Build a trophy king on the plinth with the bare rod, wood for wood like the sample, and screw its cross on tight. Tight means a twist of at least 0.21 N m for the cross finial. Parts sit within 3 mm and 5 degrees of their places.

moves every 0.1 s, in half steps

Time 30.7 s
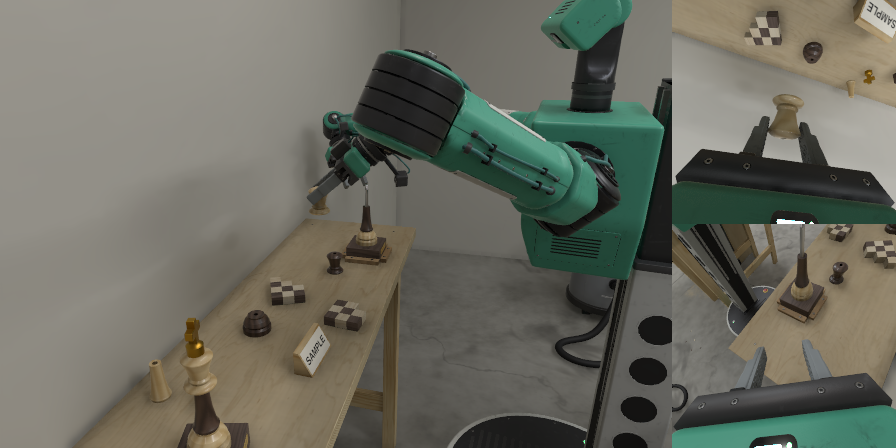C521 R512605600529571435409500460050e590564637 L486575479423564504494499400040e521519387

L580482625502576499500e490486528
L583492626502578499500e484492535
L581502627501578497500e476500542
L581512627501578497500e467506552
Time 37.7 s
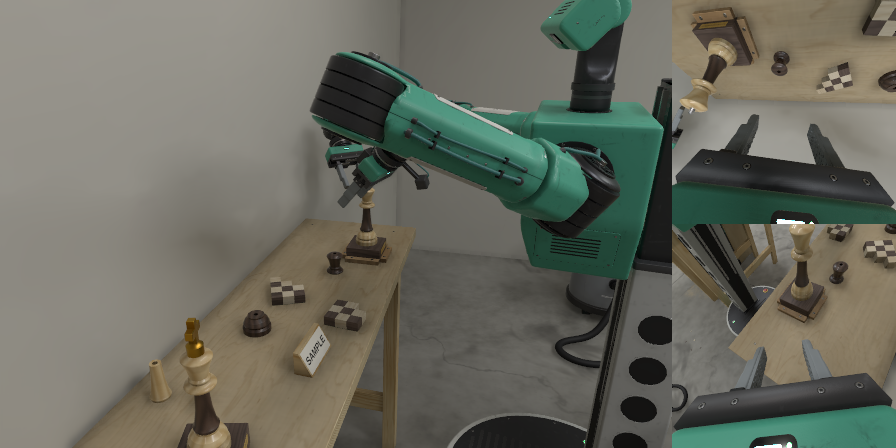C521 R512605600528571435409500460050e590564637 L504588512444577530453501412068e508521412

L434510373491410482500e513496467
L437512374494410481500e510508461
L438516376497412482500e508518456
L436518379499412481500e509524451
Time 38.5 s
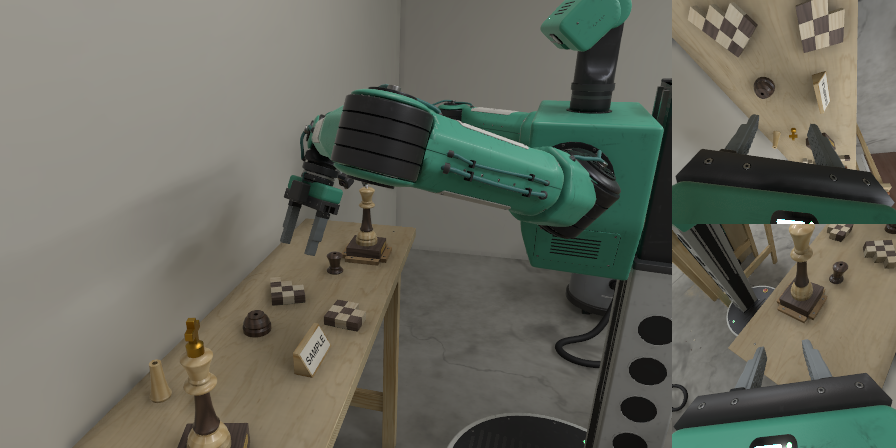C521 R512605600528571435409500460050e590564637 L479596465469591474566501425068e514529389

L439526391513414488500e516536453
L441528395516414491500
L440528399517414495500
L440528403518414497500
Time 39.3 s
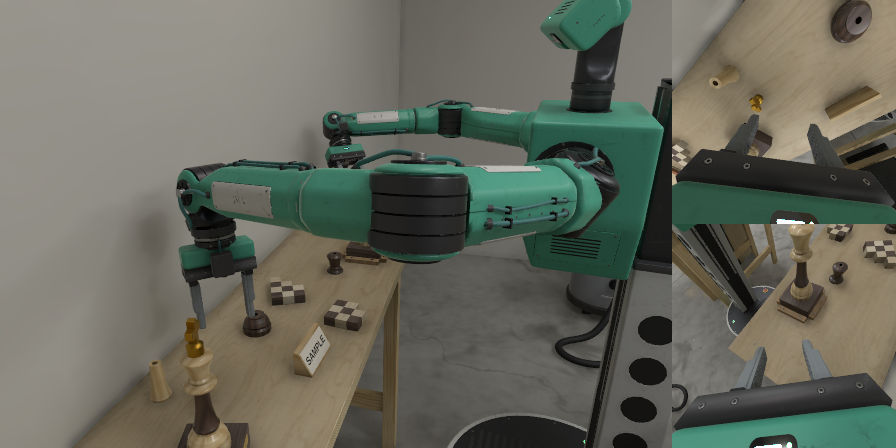C521 R512605600528571435409500460050e590564637 L453609423506599487591500542068e522545372

L449538432515416511500
L455538442512420513500
L471532464507436512500
L488522486506456510500
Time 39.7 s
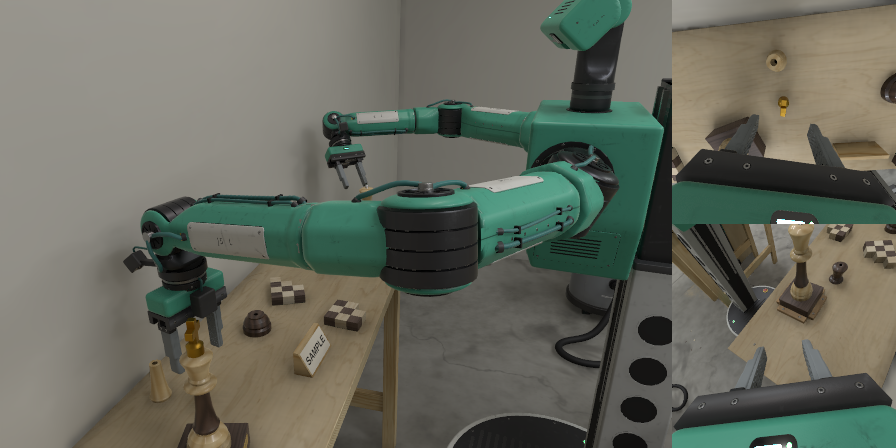C521 R512605600529571435409500460050e590564637 L444618411503600499554500584068e525551368

L497510499503478507500
hold
L503498501
hold
L503496501
hold
L503496503
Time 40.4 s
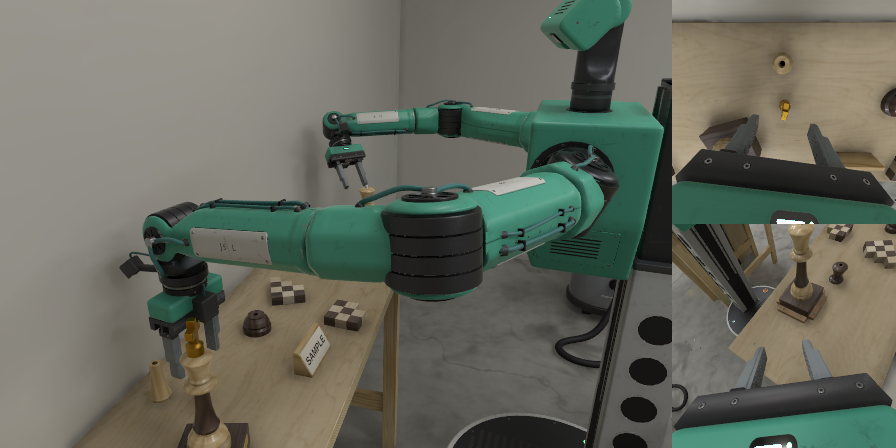C521 R512605600529571435409500460050e590564637 L443619410499600500545500589068e526552367

L504494505
hold
hold
hold
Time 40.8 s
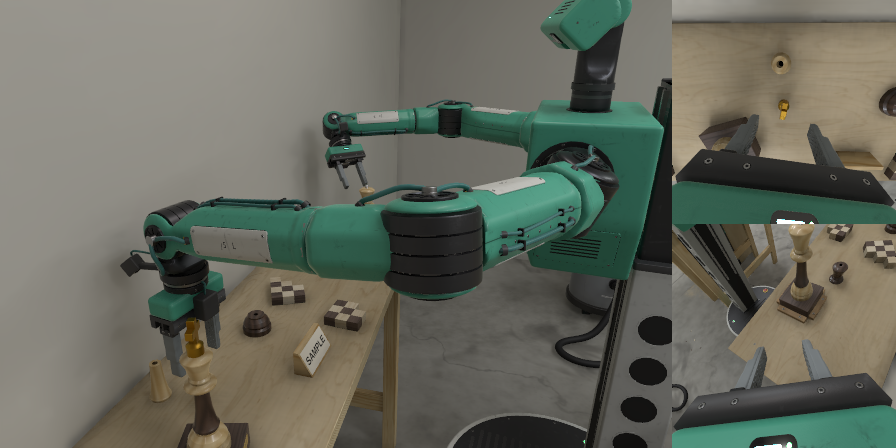C521 R512605600529571435409500460050e590564637 L443619411499600500545500589068e526552367

L501516502500498500482
L499538503
L501556502500496500500e484504515
L501562502500494500500
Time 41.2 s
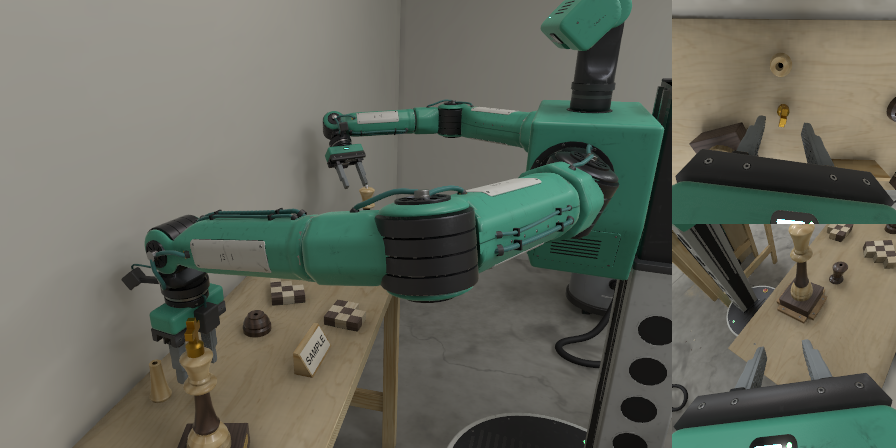C521 R512605600529571435409500460050e590564637 L443627411500600500544500590050e524553368

L500550500
L503532501500498500500
L503512501
hold
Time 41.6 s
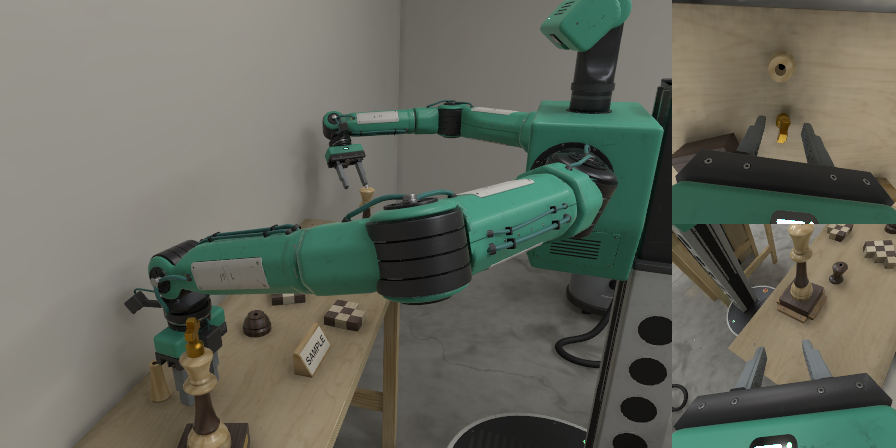C521 R512605600529571435409500460050e590564637 L443635411500600500542500591050e523555369

hold
L504496500501500502460
L504496500501500502460
L502498499500500500460
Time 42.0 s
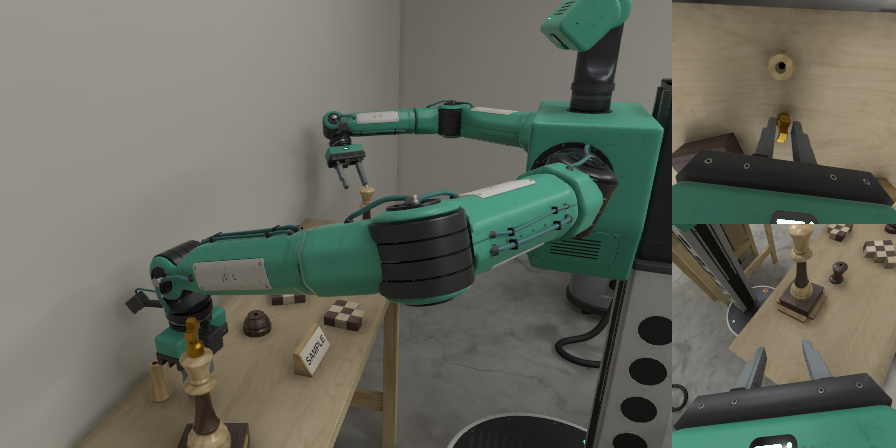C521 R512605600529571435409500460050e590564637 L443635411499600500542500591011e523555369

L500498500500500500479
L503498501
L503498501
L503496501
L503484501
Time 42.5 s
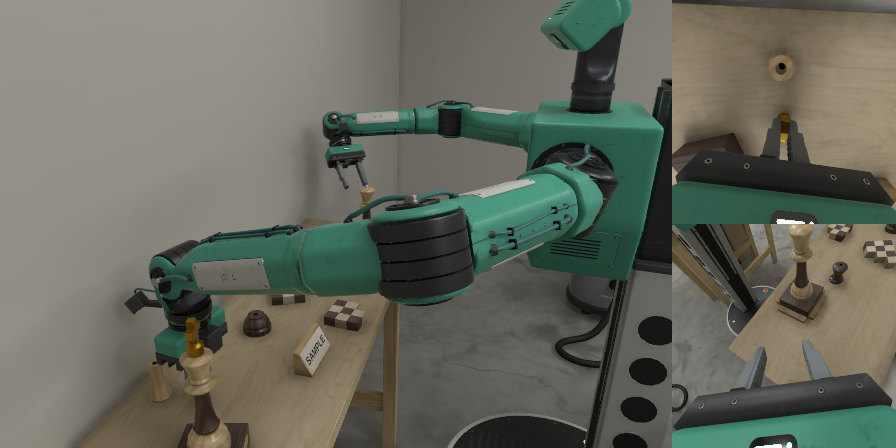C521 R512605600529571435409500460050e590564637 L443634411500600500542500591010e523555369

L503464503500498500500
L509434512500492500500
L517412526500484500500
L528402549500478500500e500470504
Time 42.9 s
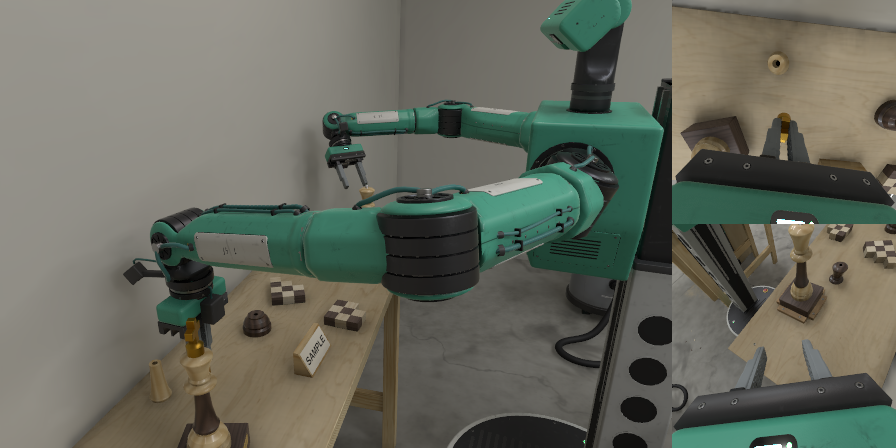C521 R512605600529571435409500460050e590564637 L445620415499600501534500594010e525553368

L538406569499474498500e496468510
L547414585499472498500e490468517
L550426592499472498500e486466523
L552432598500474500500
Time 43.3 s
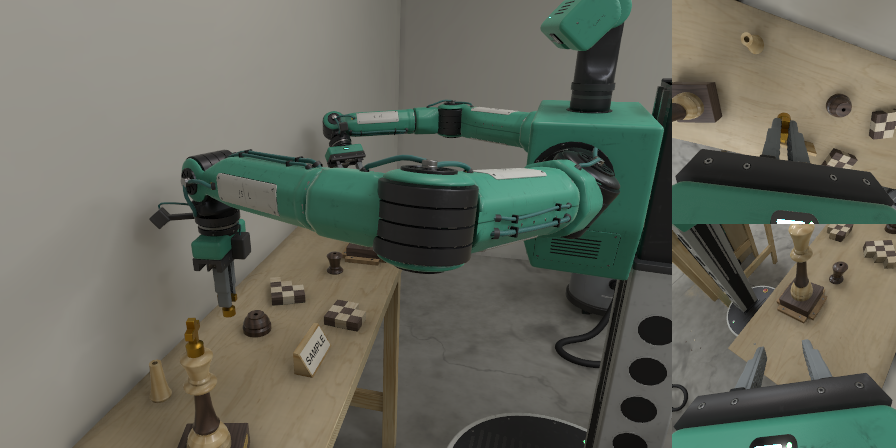C521 R512605600529571435409500460050e590564637 L454603433500600500514500599010e524546370

L555438601500474500500
L558444602500474500500
L559448604500474500500e472460548
L558454606502476499500e472454554
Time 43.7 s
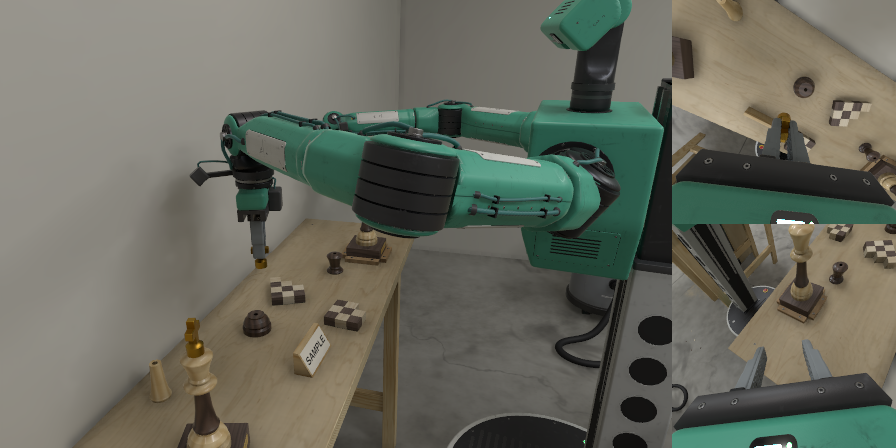C521 R512605600529571435409500460050e590564637 L465592455499600500495500600010e520539377

L558456606502476499500
L559460605501474497500
L560460607500474500500
L560464607500476500500e474452579
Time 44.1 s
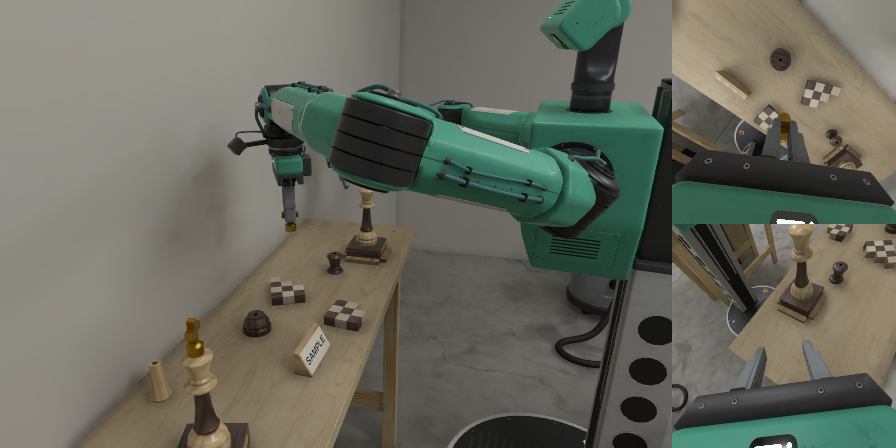C521 R512605600529571435409500460050e590564637 L477584478499600500477500597010e514530390

L558466608502476499500e478450584
L558468608502474499500e479454588
L558470608500474500500e481458594
L560474607500474500500e486462598
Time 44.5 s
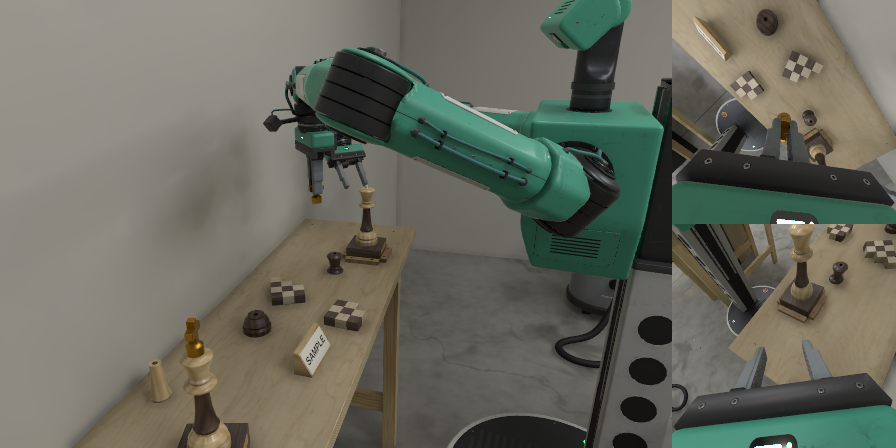C521 R512605600529571435409500460050e590564637 L489578501500600499459501591010e510520408

L561476609502474499500e491464601
L561480609503474501500e497466605
L559482610501474502500e503468609
L561486609502474499500e508474611
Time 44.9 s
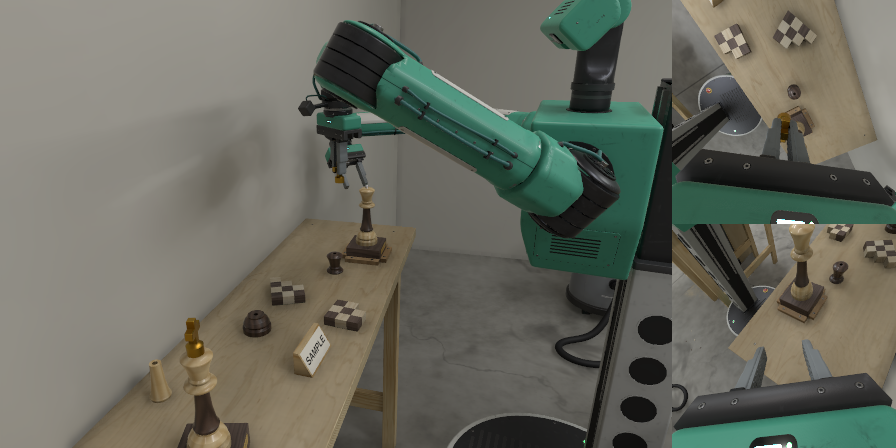C521 R512605600529571435409500460050e590564637 L502574525500600500442500581010e509511430

L559490610502472499500e512478611
L558500606503470501500e514484611
L555510599503472501500e516492605
L542516572502478499500
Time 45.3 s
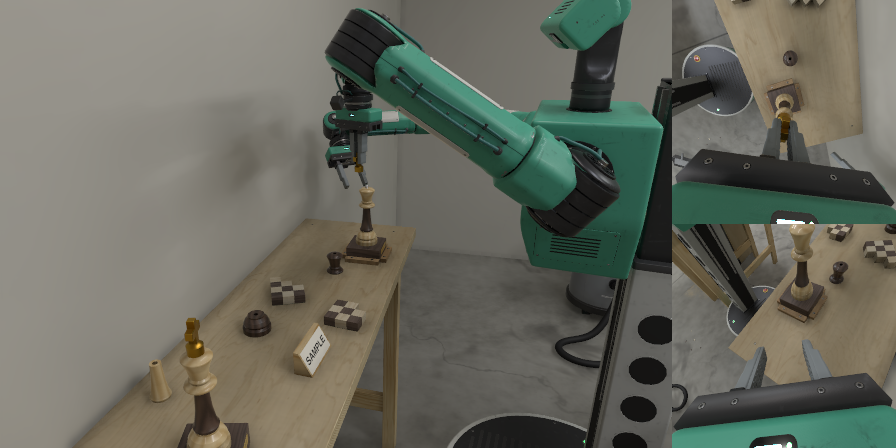C521 R512605600528571435409500460050e590564637 L513575548500600500426500568010e513507453

L526518543502484499500
L509510516
L502502499501496502500
L500498496
